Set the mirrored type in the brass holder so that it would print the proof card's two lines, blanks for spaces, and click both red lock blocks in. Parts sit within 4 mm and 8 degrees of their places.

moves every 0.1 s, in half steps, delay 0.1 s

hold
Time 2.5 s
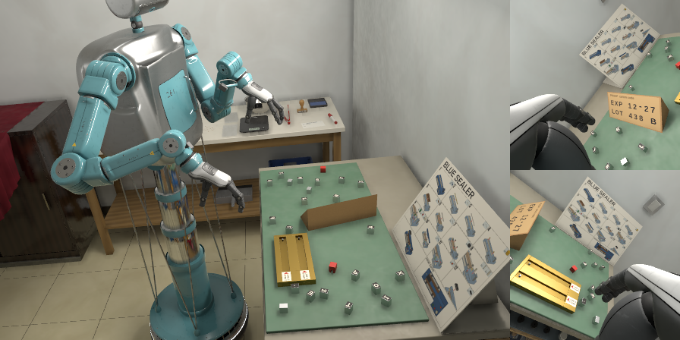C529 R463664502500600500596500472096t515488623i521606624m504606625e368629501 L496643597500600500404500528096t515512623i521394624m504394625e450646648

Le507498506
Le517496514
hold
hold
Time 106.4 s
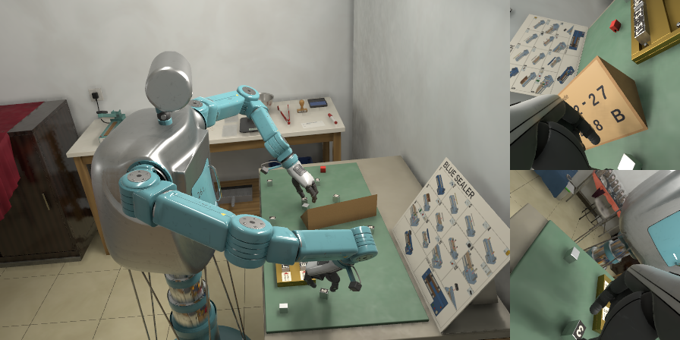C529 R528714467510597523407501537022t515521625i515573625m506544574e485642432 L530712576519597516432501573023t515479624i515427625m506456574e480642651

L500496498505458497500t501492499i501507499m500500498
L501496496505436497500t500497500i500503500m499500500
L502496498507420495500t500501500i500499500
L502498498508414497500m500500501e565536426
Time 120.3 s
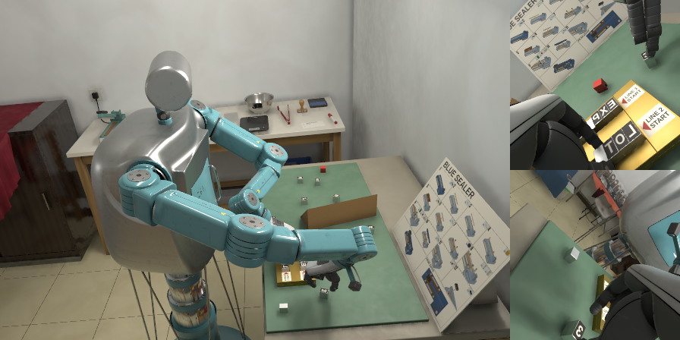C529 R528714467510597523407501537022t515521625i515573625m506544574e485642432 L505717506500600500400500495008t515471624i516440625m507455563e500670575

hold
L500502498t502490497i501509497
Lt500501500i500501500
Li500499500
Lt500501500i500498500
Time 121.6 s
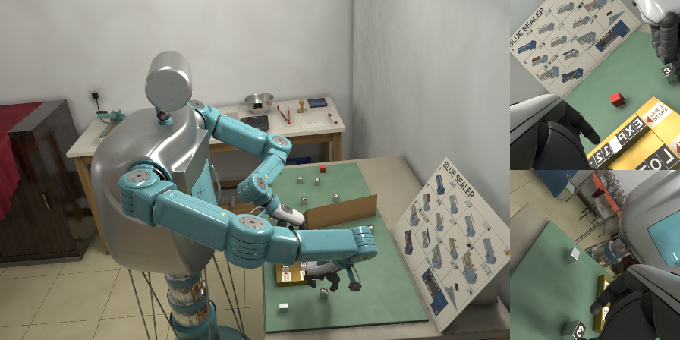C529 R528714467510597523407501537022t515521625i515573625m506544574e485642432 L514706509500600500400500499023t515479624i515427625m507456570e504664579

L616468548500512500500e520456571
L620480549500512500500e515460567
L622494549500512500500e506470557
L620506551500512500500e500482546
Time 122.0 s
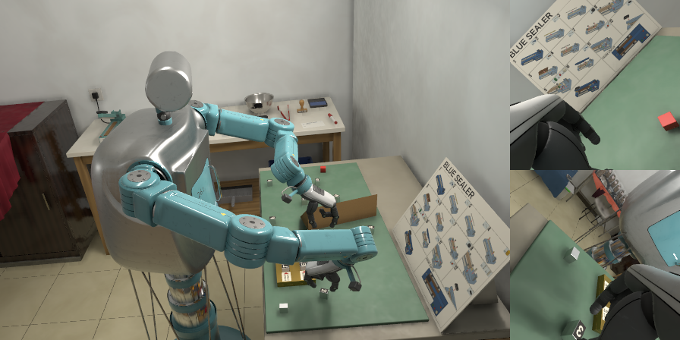C529 R528714467510597523407501537022t515521625i515573625m506544574e485642432 L539700520499600500400499508023t515480624i515427625m507457574e509655594

L618518549498512500500e497490534
L614532548498512498500e500498518
L605542543500510498500
L588548536500510498500
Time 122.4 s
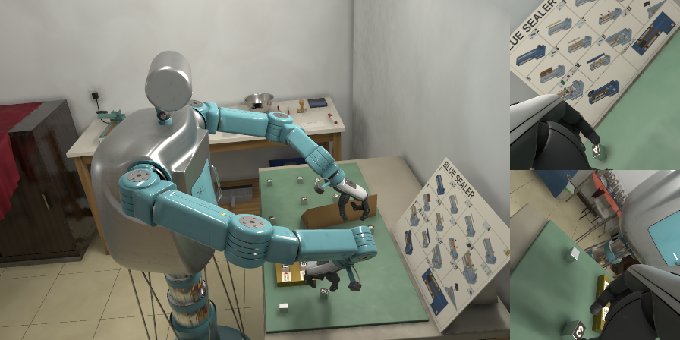C529 R528714467510597523407501537022t515521625i515573625m506544574e485642432 L565705530499600500401499517023t515480624i515427625m507457574e509652601

L561548525
L536542515500504500500
L515526506
L504510501
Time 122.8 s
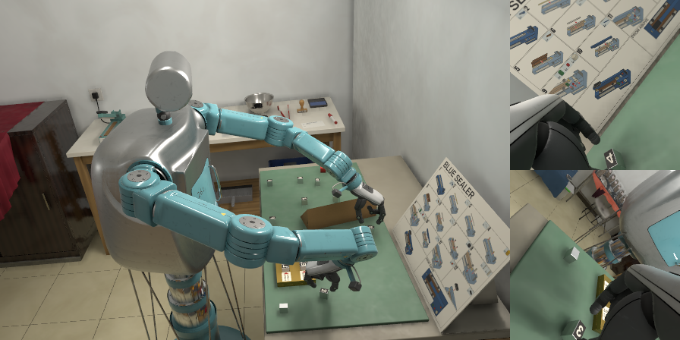C529 R528714467510597523407501537022t515521625i515573625m506544574e485642432 L577714536499600500402499521023t515480624i515427625m507457574e509655598

hold
hold
hold
hold
L502518498498520498500t500495500i500506500
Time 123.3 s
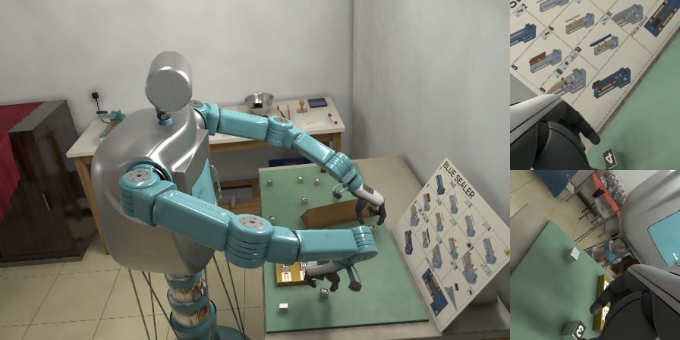C529 R528714467510597523407501537022t515521625i515573625m506544574e485642432 L577714535499600500402499521023t515480624i515427625m507457574e508655598

L505534497498538498500t500489500i500511500
L502530500500528500500t500488500i500512500
L500514500500510500500t500496499i500505499
L500506498t500501500i500501500
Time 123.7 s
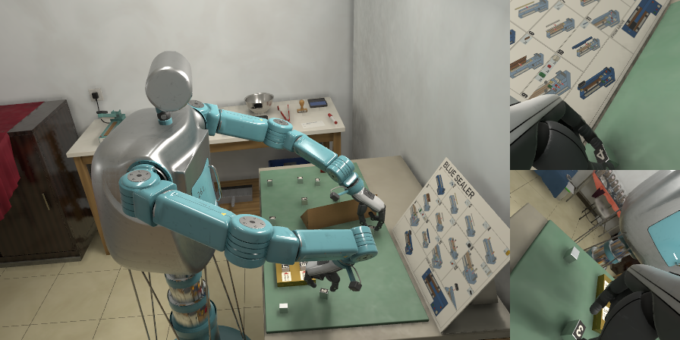C529 R528714467510597523407501537022t515521625i515573625m506544574e485642432 L577719535500600500408500538009t515471625i515436626m507457574e508657599

L500504500t501494498i501508498m500500499
Lt501486497i502515496m500500497
L500496500t502480494i503519493
L500484500m500500497
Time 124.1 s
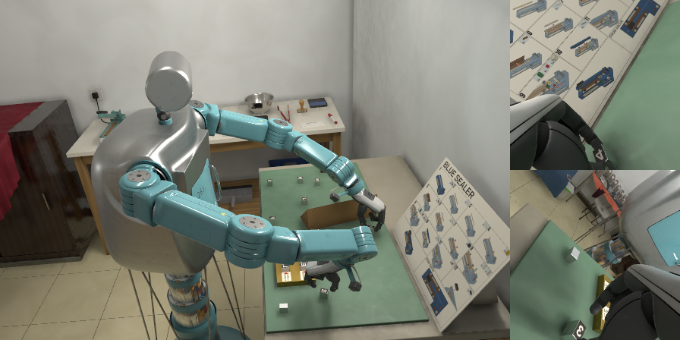C529 R528714467510597523407501537022t515521625i515573625m506544574e485642432 L577720535500600500408500538008t515471624i515438625m507457573e507657598

L496468499500504500500t502480494i503519493m500500497
L480450495498522498500m500500497e506472531
L459438488498544498500m500500497
L440454482498564498500
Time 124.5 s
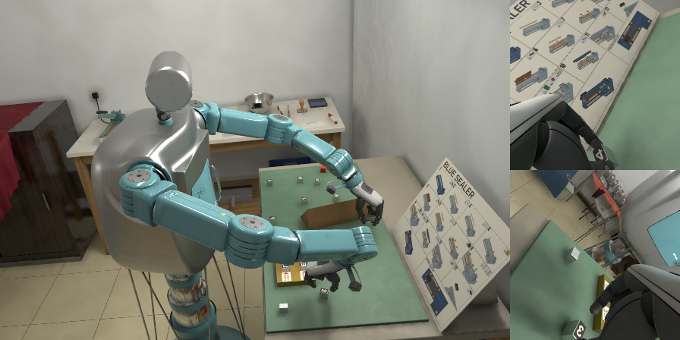C529 R528714467510597523407501537022t515521625i516573625m506544574e485642432 L574712534501600499412501548007t515470624i515439625m507456569e508654602

L427478476498576498500m500500497
L423492475496582497500
L423496475496584499500m500500497
L423498475496586499500
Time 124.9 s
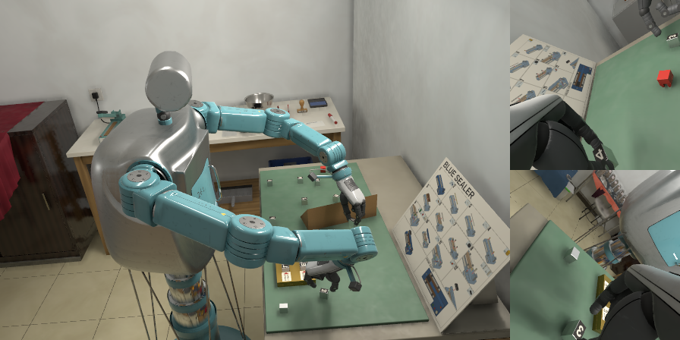C529 R528714467510597523407501537022t515521625i515573625m506544574e485642432 L559707529503600497452504587007t515470624i515439625m507456566e507652610

L423498475496586499500m500499498
L423500473496586501500
L423500473495586503500
L421500473495584503500
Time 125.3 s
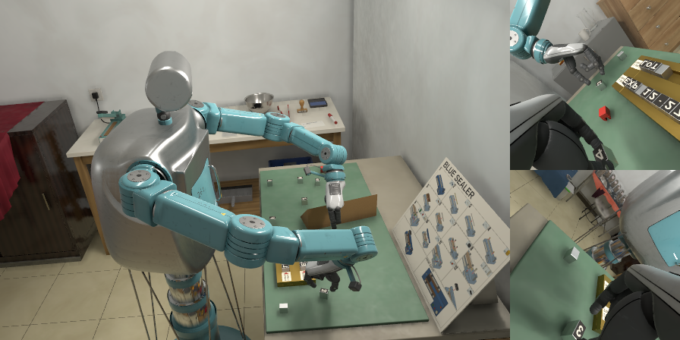C529 R528714467510597523407501537022t515521625i515573625m506544574e485642432 L543706524500600494513506599008t515470624i515439625m507455564e506655608

L423502473496584501500e510504445
L423504473495584503500e509500435
L425502473497584504500e506500424
L425504473497584504500e503500418
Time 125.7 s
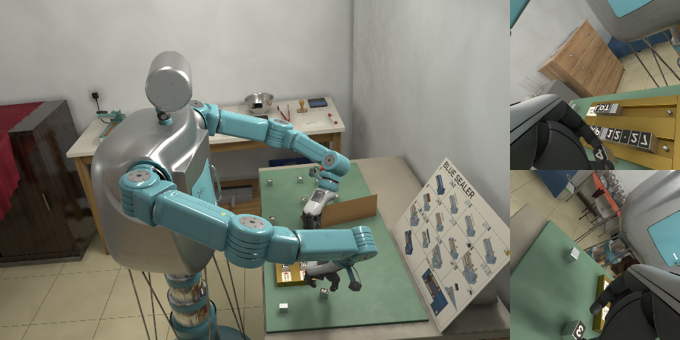C529 R528714467510597523407501537022t515521625i516573625m506544574e485642432 L526707518494599492568510573008t515470624i515439625m507455564e508656597

L425506473499582504500e500498415
L431508476499576504500e493498416
L438512479500568502500e488500424
L452514483500552502500e488500440
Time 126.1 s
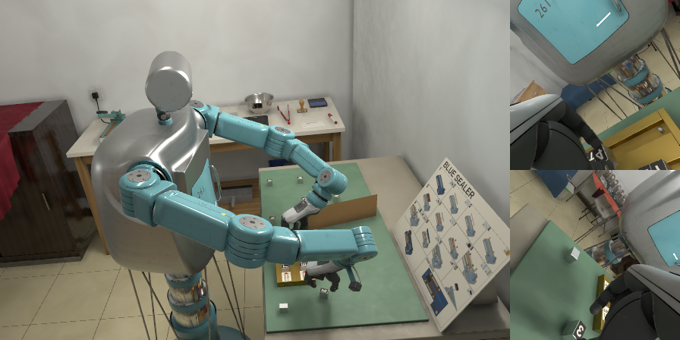C529 R528714467510597523407501537022t515521625i515573625m506544574e485642432 L510708513488599496597513522008t515470624i515439625m507455564e508656579

L467514487500536502500e492496456
L485510494500518500500
L496504499502506500500
L500500500
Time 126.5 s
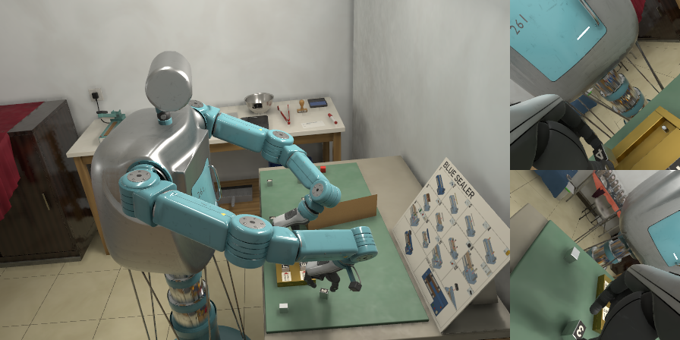C529 R528714467510597523407501537022t515521625i515573625m506544574e485642432 L504711511487599499599513500008t515470624i515439625m507455564e506656570

hold
L500502500
L500514500498496500500
L500526500
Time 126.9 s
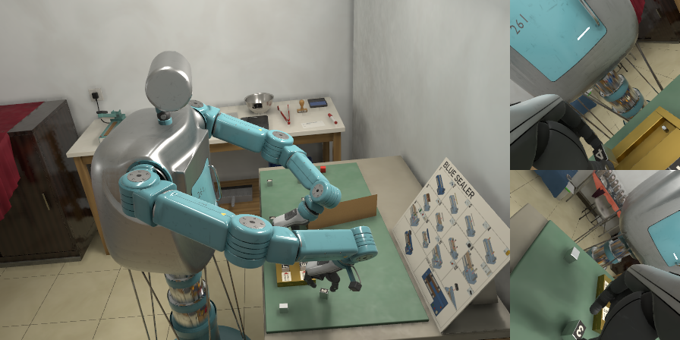C529 R528714467510597523407501537022t515521625i515573625m506544574e485642432 L504711511486599500599514500008t515470624i515439625m507455564e506656569

L500524500498498502500
L500514500
L504506501
L506504499500498498500
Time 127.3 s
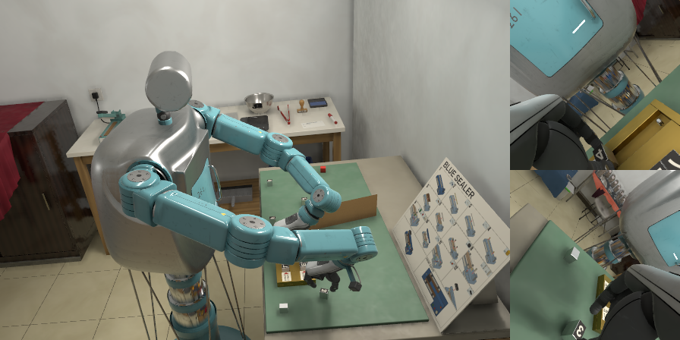C529 R528714467510597523407501537022t515521625i515573625m506544574e485642432 L504715511485599498599515501008t515470624i515439625m507455564e505658569

L502504500501498490500
L496506499500500482500
L492508497499500480500
L493508495500500484500
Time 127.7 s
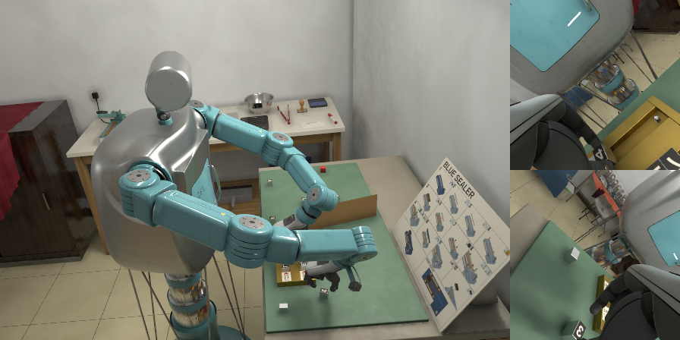C529 R528714467510597523407501537022t515521625i515573625m506544574e485642432 L504716511494600499600506502008t515469624i515438625m507455564e506658571

L495504491
L497502490
hold
hold
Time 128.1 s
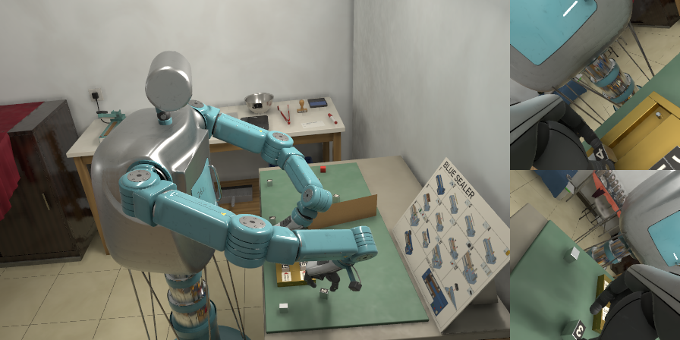C529 R528714467510597523407501537022t515521625i515573625m506544574e485642432 L504717510500600499600500502008t516470624i515439625m507455564e506658571

hold
R505520509474500513500t500504500i500498500 L499498496t501486495i502514495m500500499
R508536517453500522500t500509500i500493500 L500498498t500495499i501505499
R506530517462500515500t500512500i500489500 L500498498498500500500t499500500i500499500m500500501
R501516506t500505500i500490500 Lt500501500i500498500m500500501
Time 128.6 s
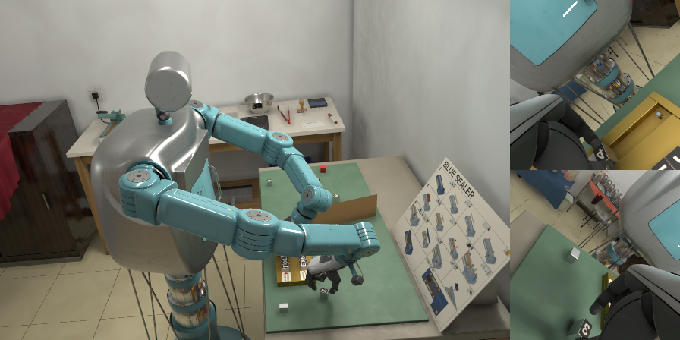C529 R528718468502600507407499537018t515524625i516571625m506544574e490645442 L504717510500600499600500502009t516470624i515438625m507455563e506658571

Rt500505500i500495500 Lt500502500i500498500
R500502498t500504499i500498499 L500496498t500502500i500498500
R502500500t501512496i501492497m500500498 L500486502t500505500i500495500m500500501
R502496500t502518494i502484495m500500497 L501474508500498500500t500508500i500492500m500501505e510484516
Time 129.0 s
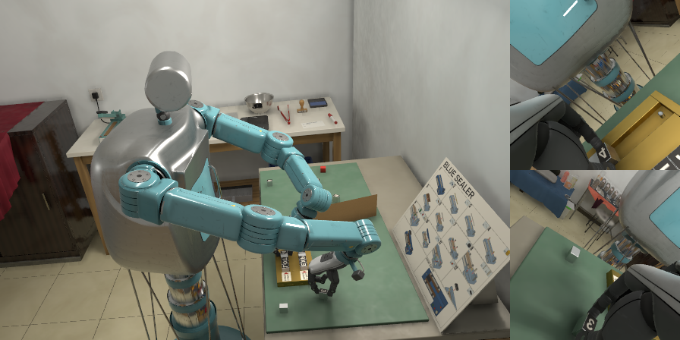C529 R528720469500600500407500537009t515530625i515564626m506544574e491646446 L504717509500600499600500502012t516473625i515436626m507455564e506658571

R500484500t502519493i503481493 L502468543500484500500t500506500i500493500m499500506e519482563
R497468504500504500500m500500497 L505470581500470500500m499500506
R491450519500526500500m500500497 L509480610500460502500m499500505
R483440532498554498500m500500497e479454432 L510490620500454502500m500501504
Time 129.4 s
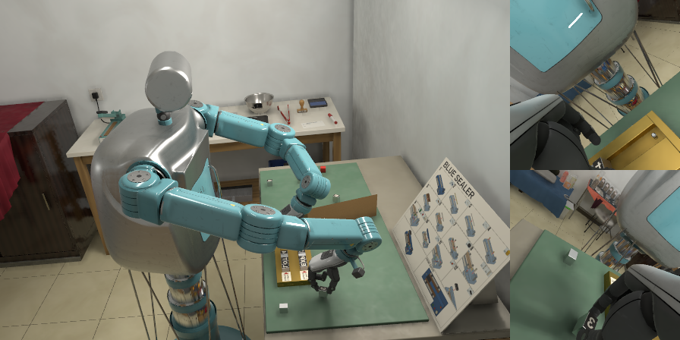C529 R529716469500600500408500538006t515532624i515563625m506544571e491644444 L504711518501600499599499513022t516479624i515428626m506456570e509655585

R476454543499576496500i503482494m500500497e469456421 L511494623500452502500
R471476550498588498500e458470422 L515496621502454502500m500500502
R470490554498594498500m500500497e454478427 L521500622502454502500
R472494557498594498500e460474442 L528498619500454500500
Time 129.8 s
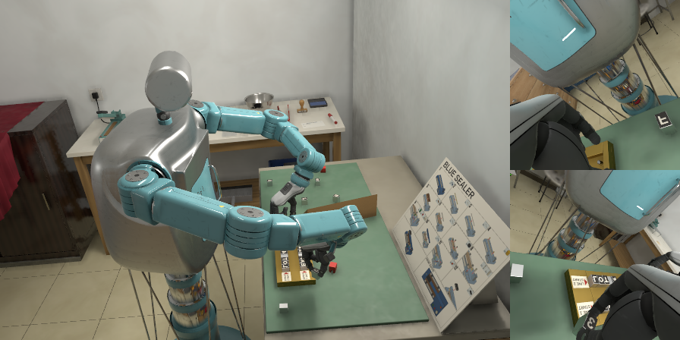C529 R524707477502600497437504578006t515532624i516563625m506544567e484635429 L507709544500600499589500546023t516479624i515427626m506457574e504654617

R472496555498592498500m500500497e469466459 L531498613500454500500
R475498551498588500500e483452479 L534500608502456502500
R480498542500570500500e496444499 L531502583502466502500
R486498528502546500500m500501498e504446513 L525502556500478500500
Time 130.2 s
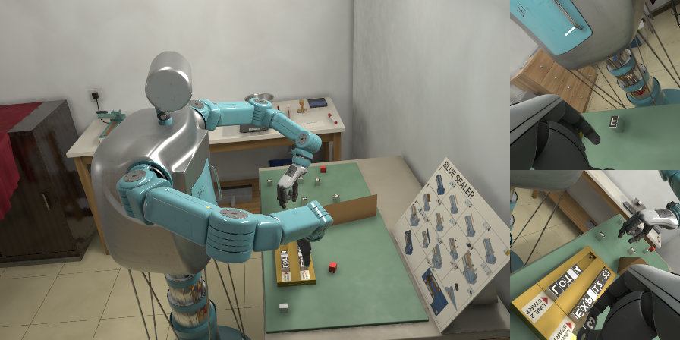C529 R518707489500600492500508600006t515532624i516563625m506544564e478627420 L513709569500600499568501573023t516479624i515427626m506456574e490650639

R489500521500534500500e508454517 L519500539500484500500
R489502519500532500500e514452528 L517502537502484500500
R491500519500532502500e516440543 L519502537502484500500
R491498519500532502500e517436551 L519500537500484498500
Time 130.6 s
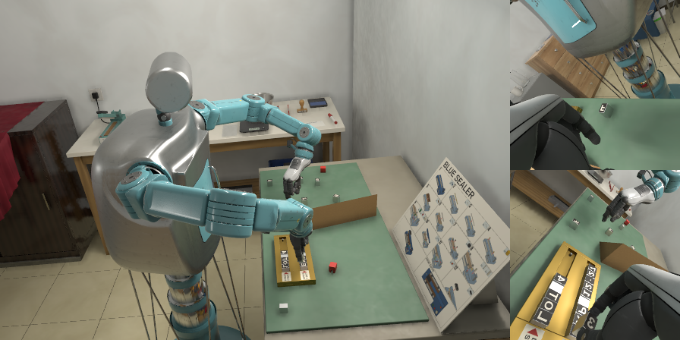C529 R515707494498600493530508595007t515532624i516563625m506545562e480616424 L518709579500600499556501583023t516479624i515427626m506456574e485648645

R487502518498532502500e513468536 L517502537500484500500
R487500518498532502500e503518496 L519500535500484500500
R491502519500532502500e496552469 L521502535500484500500
R494500517500534500500e494564469 L521500535500484500500
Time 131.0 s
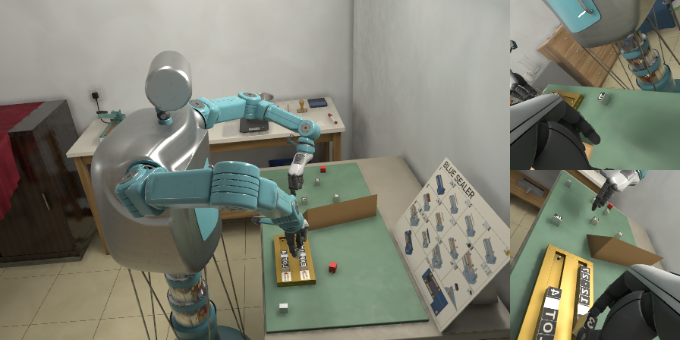C529 R513707498495600492551509586007t515532624i516563625m506545562e482610430 L522709587500600499546501589023t516479624i515427626m506456574e481646648

R494500517500532500500e495560475 L521500535500484500500
R491500521500536500500e501556490 L524500542500482500500
R483506532497558504500 L540506562502472500500
R478508545497580504500 L559508585502460500500
